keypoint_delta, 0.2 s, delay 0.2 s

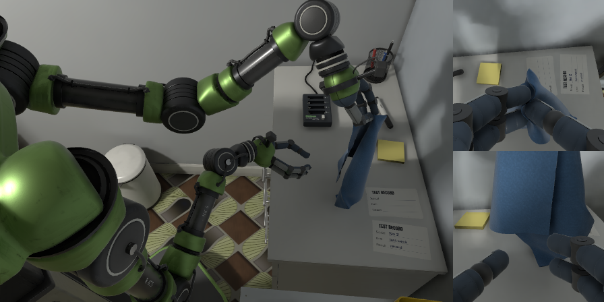R 129 793 525, 94 27 -18, -16 -9 -98, 33, tips 0 -26 146, 12 24 147, -12 25 147. L 245 577 494, 59 81 -4, -23 12 -96, 0, tips 0 6 143, 12 -7 145, -12 -7 145. Camera 1480, -9 81 59, 99 11 0

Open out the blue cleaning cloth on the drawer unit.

R498499502t500501500i500500500m500500500 L499500501t500495498i500504499m500505498
